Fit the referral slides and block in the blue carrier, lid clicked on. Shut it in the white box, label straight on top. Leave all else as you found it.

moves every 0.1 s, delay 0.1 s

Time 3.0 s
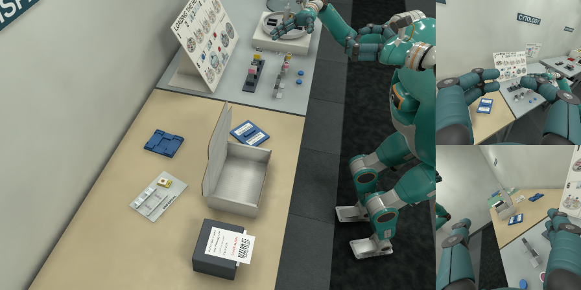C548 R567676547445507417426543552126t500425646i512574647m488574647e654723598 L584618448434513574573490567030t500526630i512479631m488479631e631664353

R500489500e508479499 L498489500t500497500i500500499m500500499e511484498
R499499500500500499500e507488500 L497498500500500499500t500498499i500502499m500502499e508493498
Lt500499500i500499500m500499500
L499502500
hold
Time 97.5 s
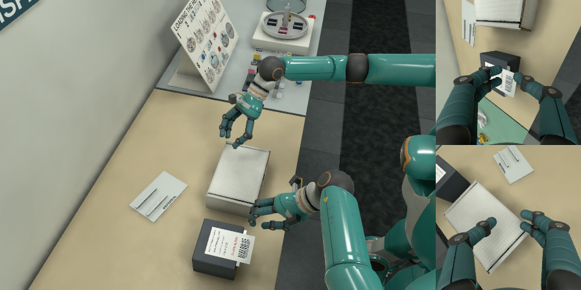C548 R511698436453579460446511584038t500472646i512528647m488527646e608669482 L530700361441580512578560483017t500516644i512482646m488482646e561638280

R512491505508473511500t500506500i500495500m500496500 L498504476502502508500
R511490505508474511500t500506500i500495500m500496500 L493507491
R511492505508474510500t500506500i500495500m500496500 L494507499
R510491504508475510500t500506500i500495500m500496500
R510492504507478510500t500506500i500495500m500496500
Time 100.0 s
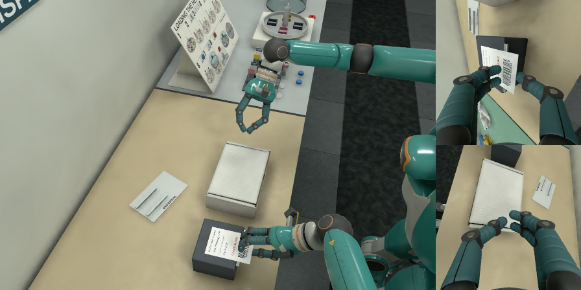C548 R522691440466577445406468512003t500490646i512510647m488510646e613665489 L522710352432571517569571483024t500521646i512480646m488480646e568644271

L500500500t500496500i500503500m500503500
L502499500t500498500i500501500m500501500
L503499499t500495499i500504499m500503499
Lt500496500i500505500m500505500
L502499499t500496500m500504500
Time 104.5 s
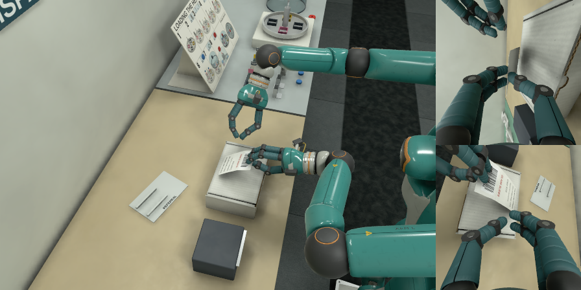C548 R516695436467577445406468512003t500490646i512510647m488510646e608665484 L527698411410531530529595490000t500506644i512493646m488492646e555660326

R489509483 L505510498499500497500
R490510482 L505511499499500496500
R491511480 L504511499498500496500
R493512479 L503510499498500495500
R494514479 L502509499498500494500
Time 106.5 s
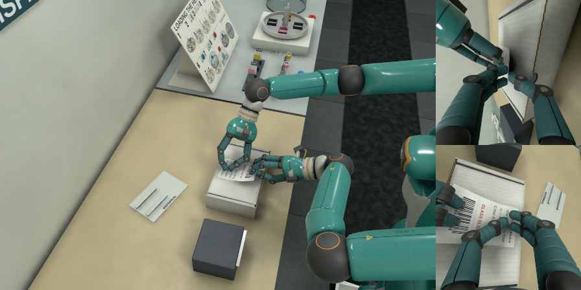C548 R509709418466576445406467512001t500491645i512510647m488509646e601671469 L530708410415545528543589486000t500507645i512493646m488493646e556663325

Rm500500501 L499499500
Rt500493503
Rm500501502 L499499500t500498499i500502499m500502499
R501508501 L499498501t500499500i500500501m500499500
Rt500493502 L498497501t500502500i500498500m500498500
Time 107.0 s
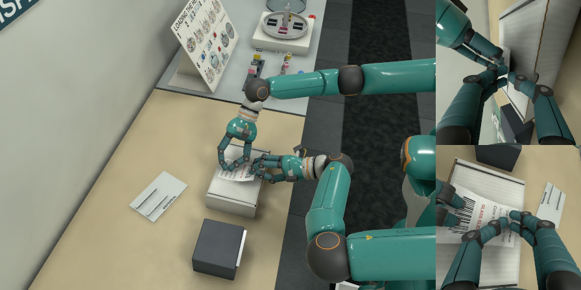C548 R509709418466576445406467512001t500491645i512510647m488508647e601671469 L530707410415545528543589486000t500507645i512493646m488492646e556663325

R501509501t500493502m500502501 L498497501t500503500i500497500m500497500
Rt500492502 L498498501t500501500i500499499m500499500
R501510501m500503501 L498498501t500502500i500498500m500498500e498494501
L498498500t500509500i500493500m500494500e498494500
L499498500500500499500t500511500
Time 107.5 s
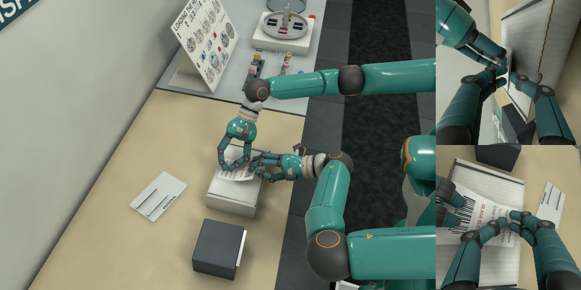C548 R509709418465576445407467512002t500489645i512510647m488508646e601671469 L529706411415545529543589486003t500510645i512490646m488490646e555661325

R501510501t500493503m500504502 L501499500t500511500m500495500
L502499499499500498500m500497501
L503500499t500503500
Rm500505502 L504500499499500497500
L504500499499500497500t500498500
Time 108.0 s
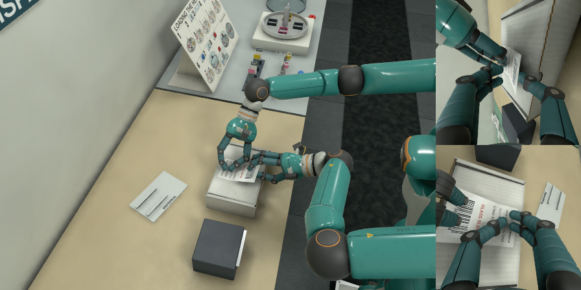C548 R509709418466576445406467512002t500489645i512510647m488508646e601671469 L530706410416547528545588485023t500523646i512484646m488483647e555660325

L504500499499501496500t500497500
Rm500506502 L504500499499501496500t500496499
L503499499499500496500t500496499
L503499499499500496500t500496499
L503499500498500497500t500496499
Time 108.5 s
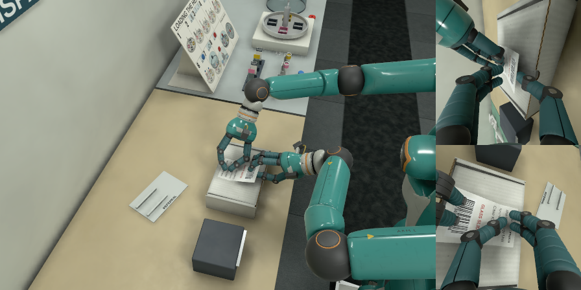C548 R509709418466576445406467512003t500489645i512510647m488510646e601671469 L530706410420553527550585484020t500521646i512484646m488483647e555660325

Rm500504502 L503500500498500497500t500496499
Rt500493503 L503500500499500496500t500497498
Rm500503502 L503499499499501496500
Rm500502502 L503499499499501496500t500498498
L503500499499500496500
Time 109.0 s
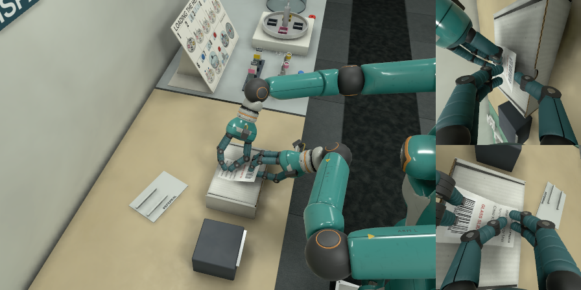C548 R509709418466576445406467512004t500489645i512510647m488511647e601671469 L531706410423558526555582481017t500518645i512484646m488483647e554659324

L504500500499500496500
Rm500501501 L503499500499500496500t500501501
Rm500501500 L501500500498500496500
L500501499498500495500t500502501
Rm500501500 L500501500499500495500
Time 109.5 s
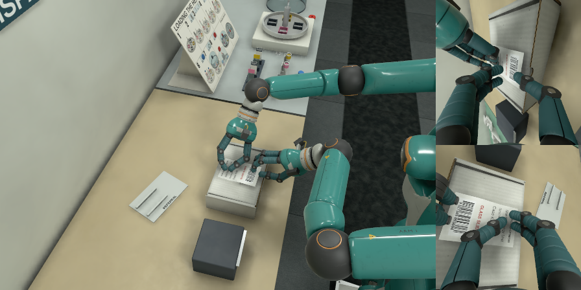C548 R509709418466576445406467513004t500489646i512510647m488511648e601671469 L533706409427564524560577479017t500517645i512484646m488483647e554658324

Rm500499500 L501500500499500496500
L502500499498500496500
L503501499498500495500
Rm500498500 L503501499499500495500e498495500
Rm500498499 L502500499499500497500
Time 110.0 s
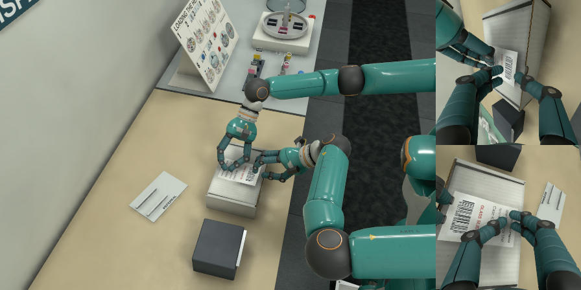C548 R509709418466576445406467513004t500489646i512510647m488512647e601671469 L534706409433570523567571478018t500518645i512484646m488483647e554657324

hold
Rm500497499
L499501500
Rm500497499
Rt500494503m500497499
Rm500496499
L499502500
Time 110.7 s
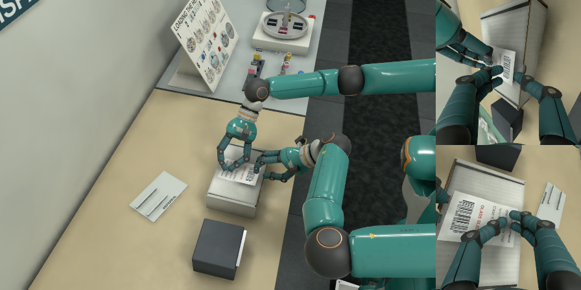C548 R509709418466576445406467512004t500489646i512510647m488511647e601671469 L535706409434572522568570477018t500518645i512484646m488483647e553655324

Rt500494502m500496499 L499503500
hold
hold
hold
R501502501 L500494494500499498500
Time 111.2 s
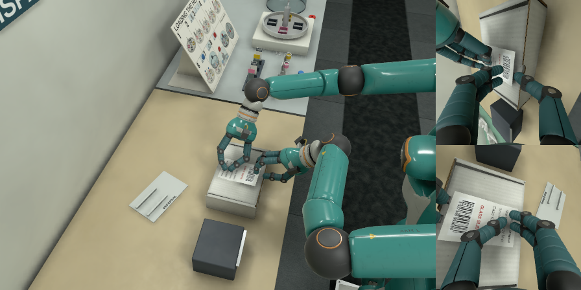C548 R509709418466576445406467512003t500489646i512510647m488510647e601671469 L535707409434572522568570477018t500518645i512484646m488483647e553656324

R503495500t500495502 L501487487499498497500t500504500i500495500m500496499
R510492498m500497499 L500482481499497497500t500513500i500487500m500487499
R517492495t500499500m500501500e511501514 L499480478499498497500t500515500i500484500m500484500
R521499494t500503499 L494478473499499497500
R520505494t500504498m500502500 L489476469498499496500
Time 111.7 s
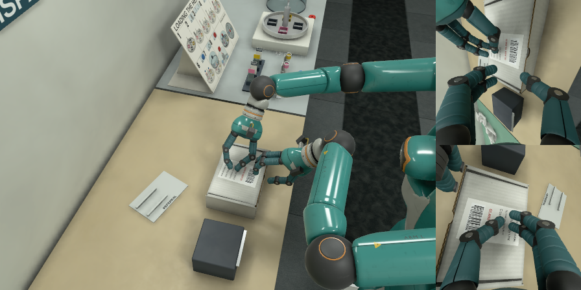C548 R514706417466577446406467512006t500485647i512510647m488507646e603671473 L535698400437575520572566479043t500531646i512471646m488471646e552652318

R512513496 L487477467498500495500m500498500e501477466
R504515499t500502499m500501500 L487476467498500495500e503476465
R501511500 L487477468499500496500e505479466
R501506500 L488479471499500496500
R500500500m500501501 L490484477499500497500
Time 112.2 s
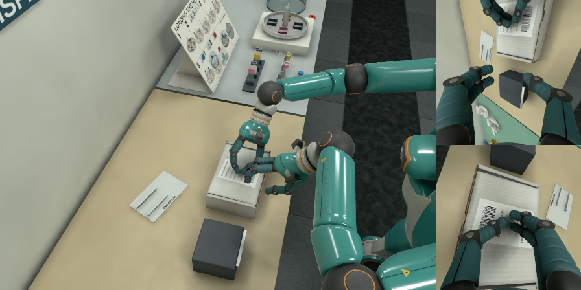C548 R518710416466576445406467513002t500490645i512510647m488509646e607674475 L529685382443580517577560477050t500534645i512467646m488467647e554640300

R501494500t500499501m500500501 L493489485499500498500
R508491498 L496495492
R517492495 L499498498
R521500494
R519506494
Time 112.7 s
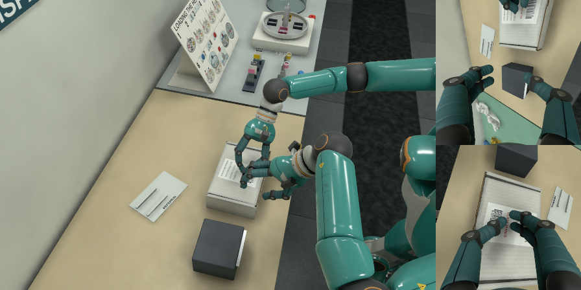C548 R523707414466577445406468512004t500489646i512510647m488510647e608674478 L526681377445582517578558477050t500534645i512467646m488467647e556636292

R512513496
R504515498
R500511500
R500507501
R500500501
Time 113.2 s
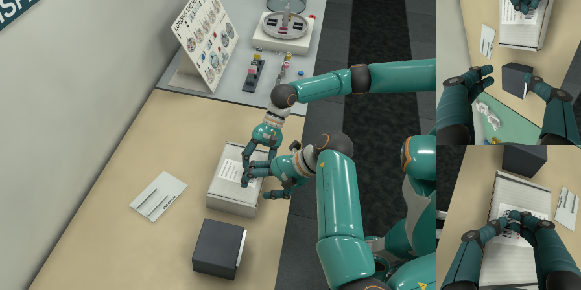C548 R527710413466576445407467512002t500490645i512510647m488510646e612677479 L527681377444582517578558477050t500534645i512467646m488467647e556636292

R500492502t500494500i500504500m500504500
R501483512t500485500i500512500m500514500
R503476522t500480500i500520500m500521500
R505475531t500482500i500520500m500519500
R505472535i500513500
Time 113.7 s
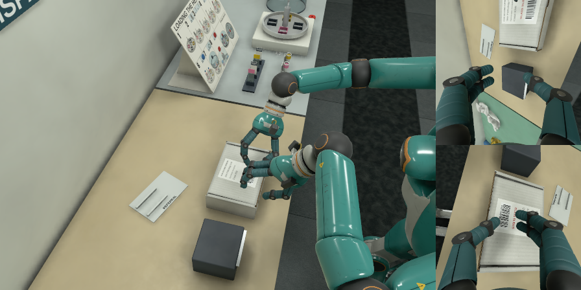C548 R528702420466577445406468512033t500474646i512523647m488525647e612674483 L526681377444582517578558477050t500534645i512467646m488467647e555636292

R506471537
R506471536
R506473534
R505476531
R503482524
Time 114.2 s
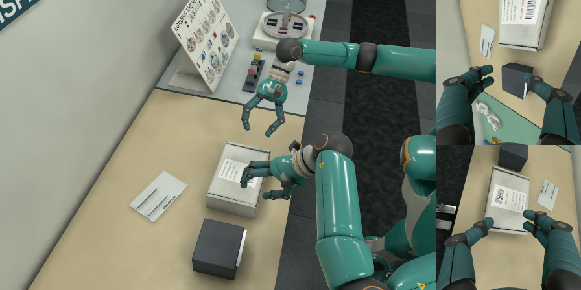C548 R531687439466577445406468513050t500466646i512533647m488533647e617666492 L526681377445582517578558477050t500534645i512467646m488467647e556636292

R502488516
R501494508
hold
R500500500
hold
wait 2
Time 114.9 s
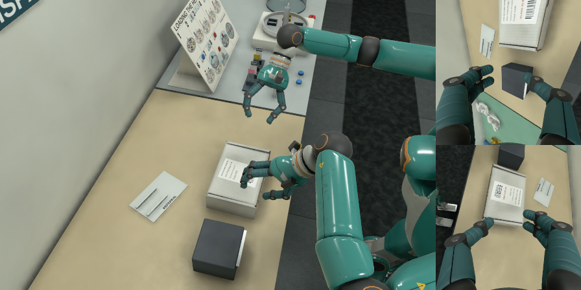C548 R531682445466577445406468512050t500466646i512533647m488533647e619663495 L526681377445582517578558477050t500534645i512467646m488467647e556636292

hold
hold
R500501500 L501500499
hold
R500501500
L500500500
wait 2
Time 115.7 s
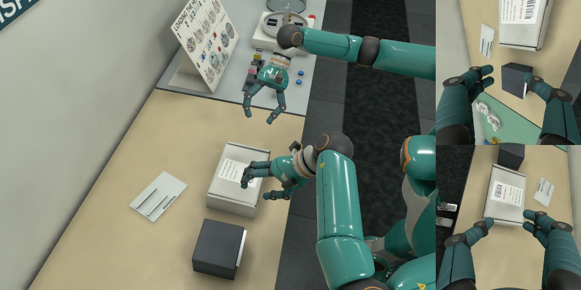C548 R531683445466577445406468512050t500466646i512533647m488533647e619663495 L527681376445582517578558477050t500534645i512467646m488467647e556636292

hold
hold
hold
hold
hold
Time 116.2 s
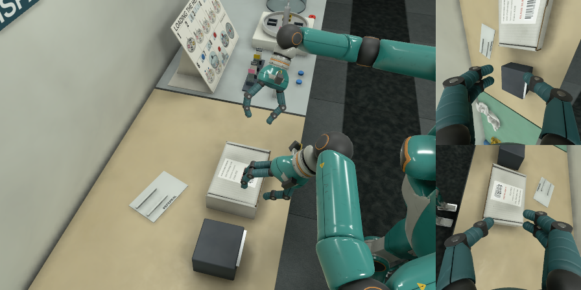C548 R531683445466577445406468512050t500466646i512533647m488533647e619663495 L527681376445582517578558477050t500534645i512467646m488467647e556636292

done
